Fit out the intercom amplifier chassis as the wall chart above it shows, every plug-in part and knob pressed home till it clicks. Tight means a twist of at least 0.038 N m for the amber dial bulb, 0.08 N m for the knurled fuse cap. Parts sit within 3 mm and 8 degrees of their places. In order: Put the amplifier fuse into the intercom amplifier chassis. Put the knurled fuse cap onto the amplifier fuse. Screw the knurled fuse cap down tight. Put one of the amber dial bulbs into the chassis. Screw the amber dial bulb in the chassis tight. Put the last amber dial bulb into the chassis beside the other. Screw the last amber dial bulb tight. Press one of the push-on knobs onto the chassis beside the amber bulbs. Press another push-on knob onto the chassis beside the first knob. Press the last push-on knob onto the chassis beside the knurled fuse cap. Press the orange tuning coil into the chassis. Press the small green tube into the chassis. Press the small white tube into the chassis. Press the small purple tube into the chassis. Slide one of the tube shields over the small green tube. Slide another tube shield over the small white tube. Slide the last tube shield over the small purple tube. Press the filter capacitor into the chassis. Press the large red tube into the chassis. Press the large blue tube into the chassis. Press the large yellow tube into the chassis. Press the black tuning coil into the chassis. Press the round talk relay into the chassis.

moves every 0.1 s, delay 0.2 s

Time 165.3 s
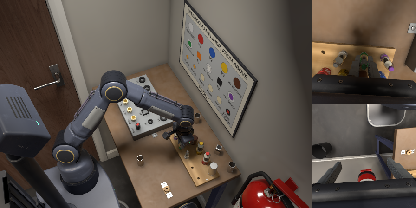C553 R527756306500600500458500591110e459684270 L534798417500600500459500591017e466698421

L495453506
L491454511
L487460517
L483470522
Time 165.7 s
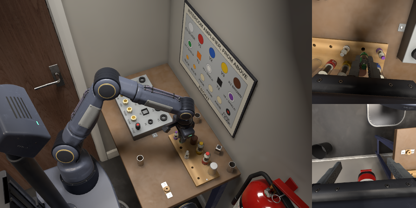C553 R527756306500600500458500591110e459684270 L533782419500600500459500591017e458693421

L478481530
L473489537
L469493542
L468493544
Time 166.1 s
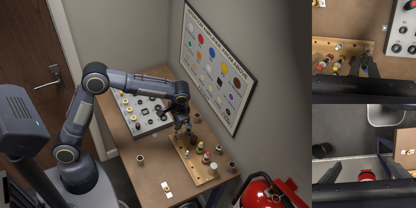C553 R527756306500600500458500591110e459684270 L525771430500600500459500591017e449689425

L466494546
L466494546
L467493545
L467493546
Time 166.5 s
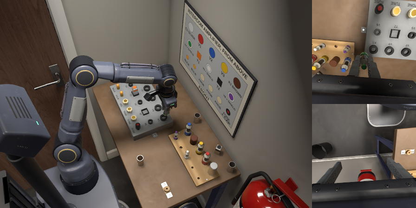C553 R527756306500600500458500591110e459684270 L512768448500600500459500591017e438687429

L467493546
L467493546
L466493546
L467495545
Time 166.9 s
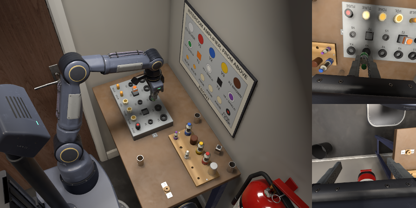C553 R527756306500600500458500591110e459684270 L499766468500600500459500591017e431687433

L466497546
L467499545
L468504543
L470510541
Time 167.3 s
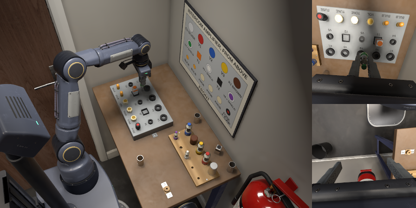C553 R527756306500600500458500591110e459684270 L485764487500600500459500591017e428689436

L475517534
L480522527
L486527517501500500500
L492528510
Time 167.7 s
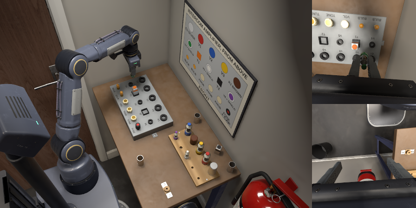C553 R527756307500600500458500591110e459684270 L474769503500600499459501591017e430692442

L496522504
L498513501
L499506499
hold
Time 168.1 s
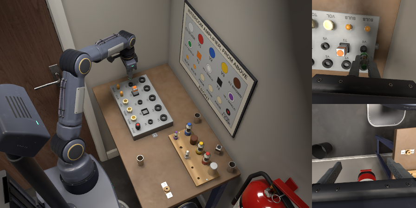C553 R527756307500600500458500591110e459684270 L471780507500600500459500591017e431695445

L500499499
hold
hold
hold
hold
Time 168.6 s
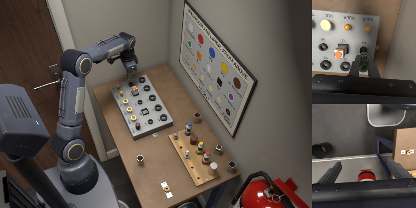C553 R527756307500600500458500591110e459684270 L471781507500600500459500591017e431695445

L500499498
hold
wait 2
L499504499
L498510499
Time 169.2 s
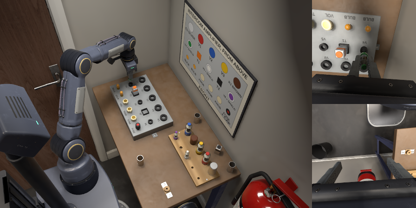C553 R527756307500600500458500591110e459684270 L471781507500600500459500591017e431695445

L498514499
L499513499
L500509499
L499507499
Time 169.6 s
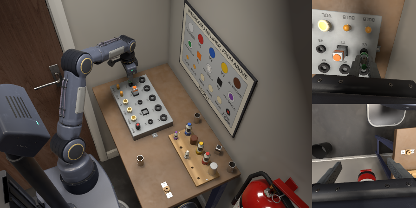C553 R527756307500600500458500591110e459684270 L471786507500600500459500591017e432696446

L499506499
L499506499
L499507499
L499509499
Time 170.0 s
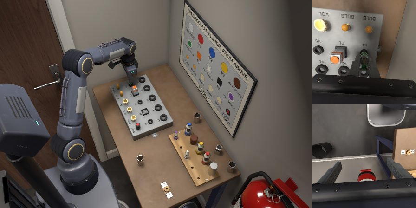C553 R527756306500600500458500591110e459684270 L471788507500600501459499591017e432696447

L498510499
L498511499
hold
hold
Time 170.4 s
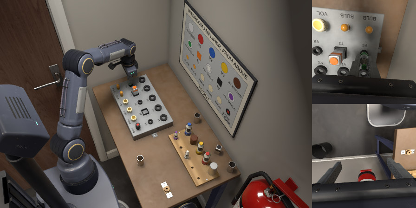C553 R527756306500600500458500591110e459684270 L471789507500600501459499591017e433697447

L498503499
L498498499
hold
hold
hold
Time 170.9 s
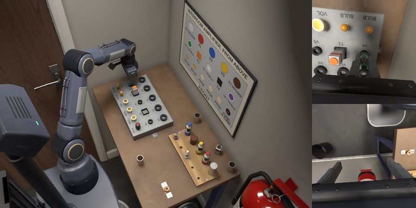C553 R527756307500600500458500591110e459684270 L471789507500600500459500591017e433697447

hold
L499497499500500500513
hold
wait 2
L499498499
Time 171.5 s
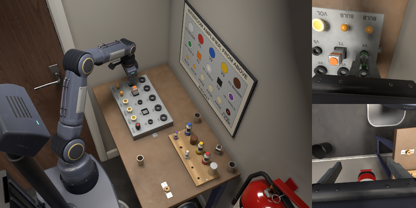C553 R527756307500600500458500591110e459684270 L471789507500600500459500591017e432697447

hold
L499499499
L499493499
L499485499
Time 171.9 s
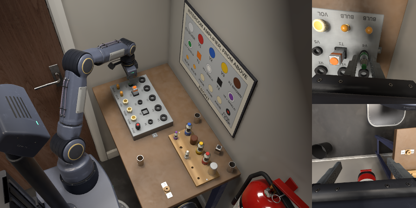C553 R527756307500600500458500591110e459684270 L471789507500600500459500591030e432696447

L500475499
L501469498
L505472491
L512479481500500500503
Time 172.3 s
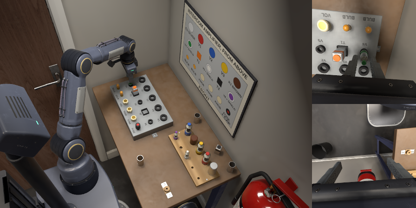C553 R527756307500600500458500591110e459684270 L471782507500600500459500591030e431694445

L520488468
L527494458
L531499452
L532501452
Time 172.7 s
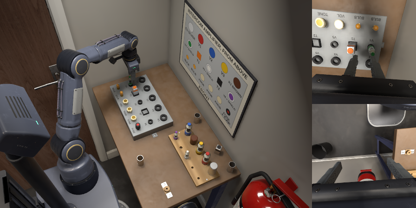C553 R527756307500600500458500591110e459684270 L478774497500600500459500591033e429690439

L532503451
L532504450
L532505450
L531504452
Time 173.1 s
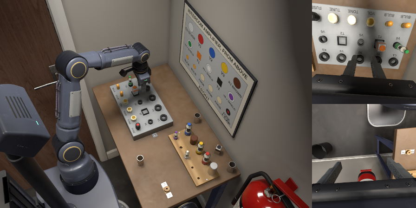C553 R527756307500600500458500591110e459684270 L491775477500600501459499591033e432688434

L532505452
L532505451
L532505451
L531504452
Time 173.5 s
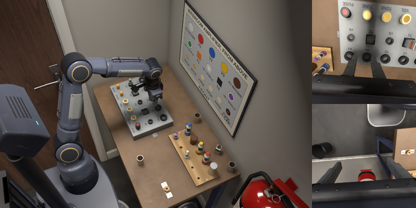C553 R527756306500600500458500591110e459684270 L505778457500600501459499591033e438688431

L532504451
L532505451
L532505451
L532505452
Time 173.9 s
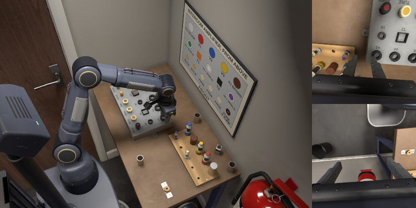C553 R527756306500600500458500591110e459684270 L518780436500600501459499591033e449690426

L531506453
L529507455
L525506461
L519506471
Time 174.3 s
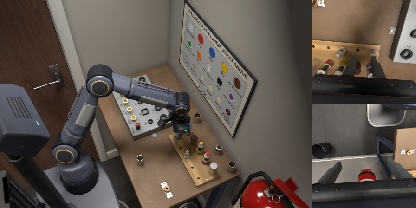C553 R527756306500600500458500591110e459684270 L532782416500600501459499591033e461694418

L511507482
L505507491
hold
L500501500
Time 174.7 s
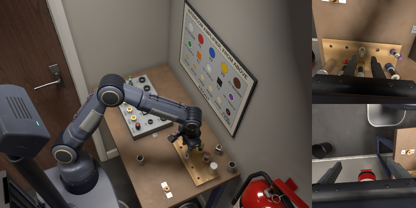C553 R527756306500600500458500591110e459684270 L539785405500600501459499591033e467697413

hold
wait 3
L498499501
L498499502
hold
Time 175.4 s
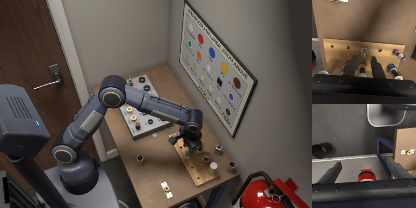C553 R527756306500600500458500591110e459684270 L540786405500600501459499591033e468697413

hold
hold
L498503500
L498508500
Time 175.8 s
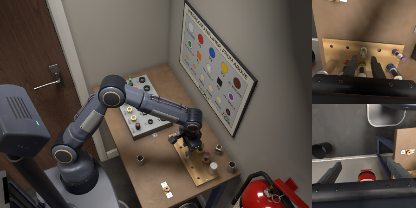C553 R527756306500600500458500591110e459684270 L540786405500600501459499591033e468697414

L499516500
L499521500
L499522500
L499519500
